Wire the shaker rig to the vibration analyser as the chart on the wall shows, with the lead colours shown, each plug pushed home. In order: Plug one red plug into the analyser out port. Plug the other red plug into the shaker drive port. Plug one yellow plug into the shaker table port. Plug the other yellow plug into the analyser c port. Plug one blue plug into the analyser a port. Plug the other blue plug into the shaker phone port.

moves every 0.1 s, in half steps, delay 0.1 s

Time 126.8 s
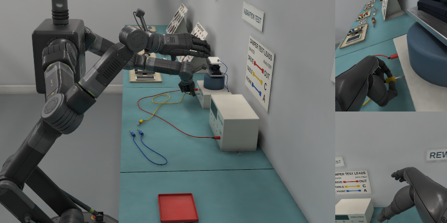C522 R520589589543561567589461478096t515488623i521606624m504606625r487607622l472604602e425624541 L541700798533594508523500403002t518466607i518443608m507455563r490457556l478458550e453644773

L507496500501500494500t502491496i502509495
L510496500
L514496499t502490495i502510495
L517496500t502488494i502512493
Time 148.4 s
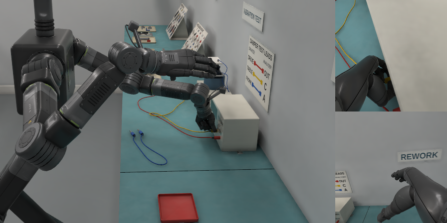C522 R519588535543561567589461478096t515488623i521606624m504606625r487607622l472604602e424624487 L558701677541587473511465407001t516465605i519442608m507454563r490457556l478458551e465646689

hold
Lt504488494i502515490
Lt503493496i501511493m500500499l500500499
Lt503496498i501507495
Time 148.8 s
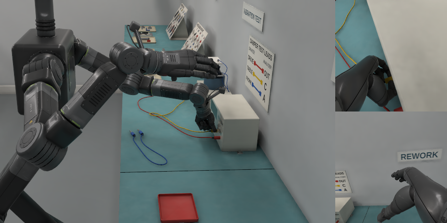C522 R519589535543561567589461478096t515488623i521606624m504606625r487607622l472604602e424624487 L557701677541587472511465407002t517465605i519443608m507454563r490457556l478458551e465647690

Rm500499500 Li501507496
Ri498500500m500485500r500492501l500499501
Ri496500500m500453485r500462496l502480507 Lm500500501l501500501
Ri495500500m501445465r502437471l505448498
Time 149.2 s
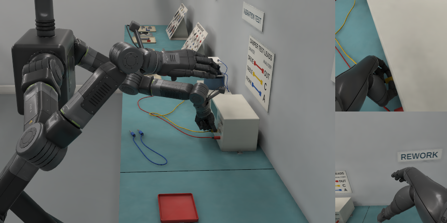C522 R519589535543561567589461478096t515488623i521606624m504603625r487605622l472604602e424624487 L557700677541587472511465407002t518466605i518442607m507454562r490457555l478458550e465647690

Rm502458453r502446450l507438471
Ri498500500m502482464r502474451l505459452
Rr501495473l502486462
Rl500500482
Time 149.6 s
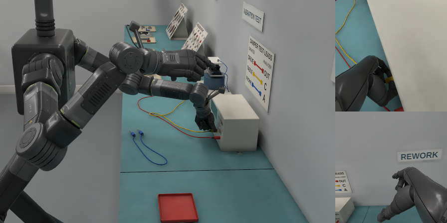C522 R519589535543561567589461478071t515488623i516604624m506545580r489540576l479539578e424624487 L557700677541587473511465407002t518466606i518443607m507454563r490456556l478458551e465647690

Rr501500498
Rt500505501i500495501r500501498 L497498502t503494497i502509495
Rt500511501i500489501 L494498502t502492496i502510494
Rt500512501i500489501 Lt501496498i501505497
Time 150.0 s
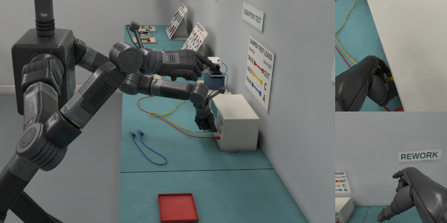C522 R519589535543561567589461478070t515489623i516604624m506543575r490540567l478539560e424624487 L557701677541587473511466407002t518466606i518443607m507454563r490456556l478458551e465647690

Rt500511500i500488496 L494498502t499500500i499500500
Rt500510494i500487487 Lt500501500i500499500
Rt500512487i500486483 Lt500502500i500498500
Rt501511483i501489487 Lt500503501i500498500
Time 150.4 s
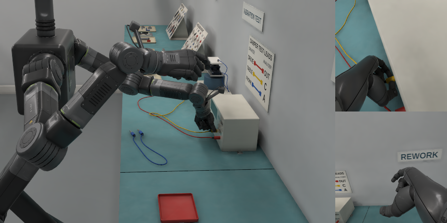C522 R519589535543561567589461478045t515504624i516586621m506543575r490541566l478539560e424624487 L557700677541587473511466407004t518467606i518442608m507454563r490456556l478458551e464647691

Rt501509487i501490494 Lt500503501i500497500
Rt501511494i501490499 Lt499507500i499492500m500501504r500502503l500501503
Rt501511498i501495500 Lm500502507r500501503
Rt500505499i500496500 Lt499503499m500502507r500502506l501502506
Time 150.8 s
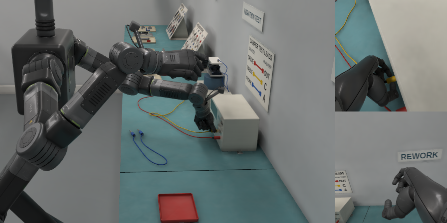C522 R519589535543561567589461478024t517518607i517571608m506543575r490541566l478539560e424624487 L556701677541587473511465407010t518471607i518438608m507455564r490457556l478459551e464647691

Lm499501507r500501503
Rt500499500 L493492500t500499500l500500503
Rt500501500 L483482500r500500502l500500502
Rt500503500 L464468499502502499500m500500501
